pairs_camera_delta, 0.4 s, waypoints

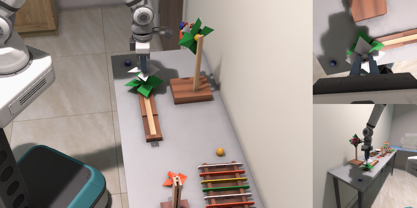R -45 -138 1439, 0 71 71, 1 71 -71, 18. Base. Camera 1037, 0 -71 -70

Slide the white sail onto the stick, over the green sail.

position x=+1 y=+26 z=+26 grip=-4 | base forward=+0 left=+0 turn_left=+0.0
